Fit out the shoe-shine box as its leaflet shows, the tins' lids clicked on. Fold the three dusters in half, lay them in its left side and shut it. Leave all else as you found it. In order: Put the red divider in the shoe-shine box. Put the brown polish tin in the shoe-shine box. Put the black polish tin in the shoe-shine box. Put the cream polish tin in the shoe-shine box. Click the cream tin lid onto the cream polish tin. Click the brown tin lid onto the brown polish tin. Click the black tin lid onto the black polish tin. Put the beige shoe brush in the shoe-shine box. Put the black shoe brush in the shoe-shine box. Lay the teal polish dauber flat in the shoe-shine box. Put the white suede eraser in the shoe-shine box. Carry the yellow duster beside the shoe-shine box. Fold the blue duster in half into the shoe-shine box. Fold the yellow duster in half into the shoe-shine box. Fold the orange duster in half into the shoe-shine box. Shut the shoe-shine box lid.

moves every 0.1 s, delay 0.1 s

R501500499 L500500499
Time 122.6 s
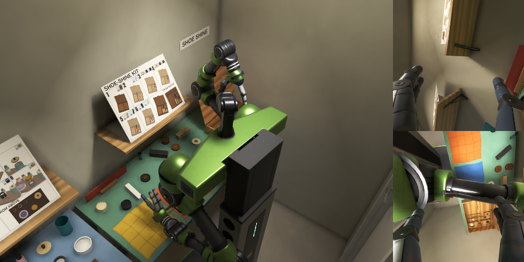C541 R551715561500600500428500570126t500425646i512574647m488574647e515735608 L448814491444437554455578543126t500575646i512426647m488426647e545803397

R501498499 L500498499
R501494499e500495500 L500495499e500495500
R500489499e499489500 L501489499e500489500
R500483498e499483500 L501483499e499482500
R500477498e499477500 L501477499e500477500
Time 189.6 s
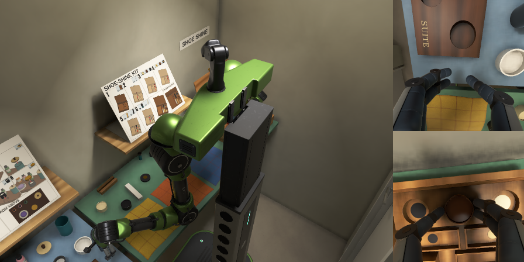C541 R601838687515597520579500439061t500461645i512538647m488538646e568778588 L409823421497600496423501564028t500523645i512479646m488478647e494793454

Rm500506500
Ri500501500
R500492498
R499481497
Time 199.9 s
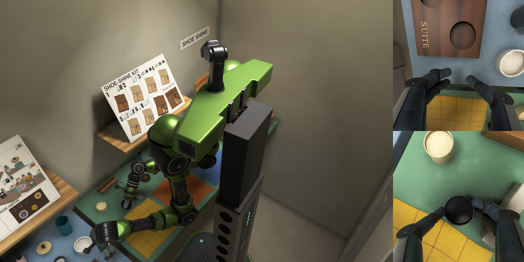C541 R416841498468595502508500600047t500468645i512532646m488532646e519790536 L409823421498600496423501564028t500523645i512479646m488478647e494793454

R507489500500500501500
R515480501501501502500
R527475512501504502500
R537478526501507502500
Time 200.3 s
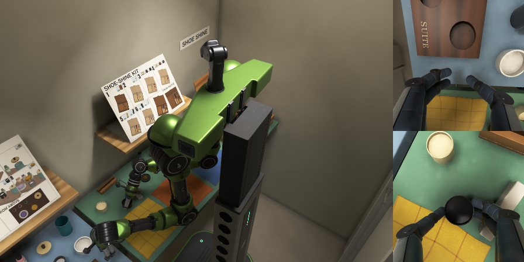C541 R419837499466594503509500600047t500468645i512532647m488532646e523791536 L409823421498600496423501564028t500523645i512479646m488478647e494793454

R544484539500508502500
R546490544500509502500
R546494546500510501500
R544496546501510501500
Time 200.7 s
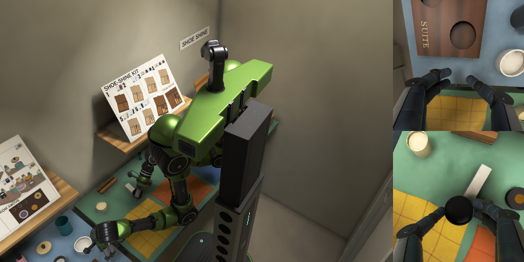C541 R434832513465593507520500598047t500468645i512532647m488532646e541794541 L409823421498600496423501564028t500523645i512479646m488478647e494793454

R540497549501511500500
R535499553501512500500
R530499556500513500500
R526500558500513500500
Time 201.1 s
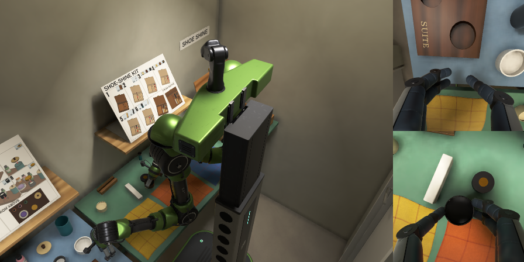C541 R446832531466593511533500595047t500468645i512532647m488532646e556793542 L409823421498600496423501564028t500523645i512479646m488478647e494793454

R524499559501513500500
R523499560501514500500
R525499559501515500500
R527499558501516500500
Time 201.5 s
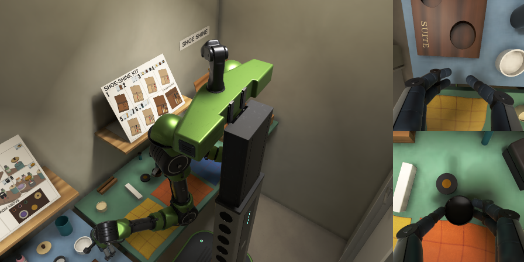C541 R454831551468593516547501588047t500468645i512532647m488532646e563791537 L409823421498600496423501564028t500523645i512479646m488478647e494793454

R530499556501517499500
R533498555500517499500
R535498554500519499500
R537497553499520499500
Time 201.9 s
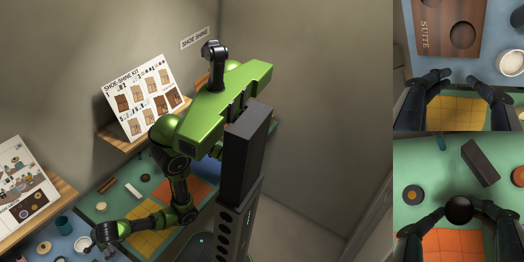C541 R464831571472594522563501577047t500468645i512532647m488532646e565790529 L409823421498600496423501564028t500523645i512479646m488478647e494793454

R537497551499521499500
R537497550499521498500
R536496549499522498500
R536495549499522498500
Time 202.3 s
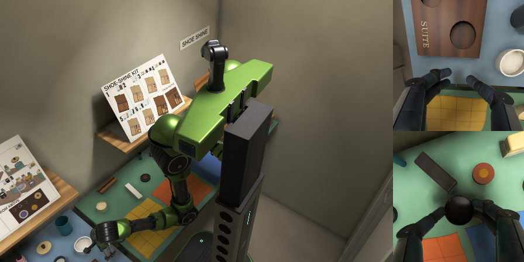C541 R477830588479594526580501560047t500468645i512532647m488532646e562790523 L409823421497600496423501564028t500523645i512479646m488478647e494793454

R537495549499522499500
R536495546499521499500
R526496532500515499500
R514497518
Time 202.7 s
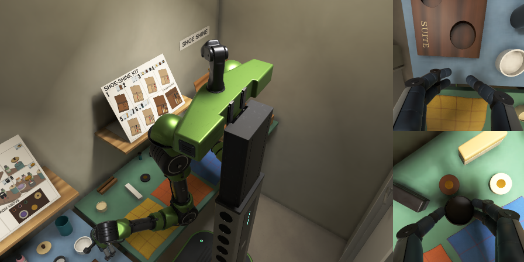C541 R488828603486595528592502539047t500468645i512532647m488532646e556791521 L409823421498600496423501564028t500523645i512479646m488478647e494793454

hold
hold
hold
R500500499
R507499508500504499500
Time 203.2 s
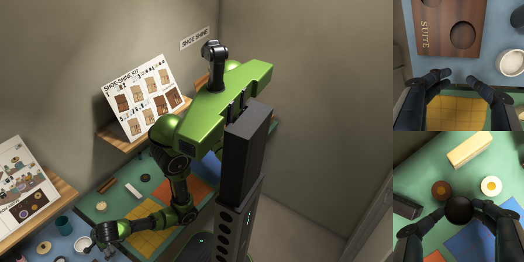C541 R489828605487595529593501537047t500468645i512532647m488532646e555791522 L409823421498600496423501564028t500523645i512479646m488478647e494793454

R520497523499510499500
R534494538499516499500
R542493545499518499500
R546491544499518499500
